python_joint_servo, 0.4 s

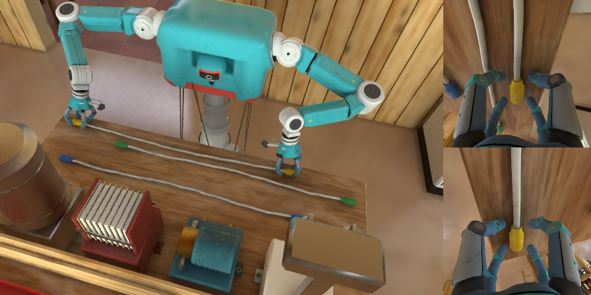R joints 6 88 -20 126 61 -73 88, 358 -476 24, 26 -17 -95, 67 -68 30, 54, tips 0 -34 123, 34 0 123, 0 34 123, -34 0 123. L joints 27 78 -40 137 54 -89 109, 348 373 23, 26 18 -95, -64 -70 -31, 53, tips 0 33 123, 33 0 123, 0 -33 123, -33 0 123. Torso joints 441. Base. Camera 1088 268 1011, -61 -13 -78, -26 96 5
right.servo_j([0.110, 1.543, -0.356, 2.192, 1.071, -1.281, 1.541])
right.gripper.move(0.054)
right.move_thumb(0.000, -0.034, 0.123)
right.move_index(0.034, 0.000, 0.123)
right.move_middle(0.000, 0.034, 0.123)
right.move_ring(-0.034, 0.000, 0.123)
left.servo_j([0.477, 1.357, -0.699, 2.388, 0.945, -1.552, 1.909])
left.gripper.move(0.053)
left.move_thumb(0.000, 0.033, 0.123)
left.move_index(0.033, 0.000, 0.123)
left.move_middle(0.000, -0.033, 0.123)
left.move_ring(-0.033, 0.000, 0.123)
torso.move(0.441)
base.move(0.000, 0.000, 0.000)

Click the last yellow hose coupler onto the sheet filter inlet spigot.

right.servo_j([0.111, 1.534, -0.363, 2.190, 1.062, -1.283, 1.544])
right.gripper.move(0.039)
right.move_thumb(0.000, -0.027, 0.123)
right.move_index(0.026, 0.000, 0.123)
right.move_middle(0.000, 0.026, 0.123)
right.move_ring(-0.026, 0.000, 0.123)
left.servo_j([0.470, 1.353, -0.705, 2.383, 0.933, -1.546, 1.908])
left.gripper.move(0.038)
left.move_thumb(0.000, 0.025, 0.123)
left.move_index(0.025, 0.000, 0.123)
left.move_middle(0.000, -0.025, 0.123)
left.move_ring(-0.025, 0.000, 0.123)
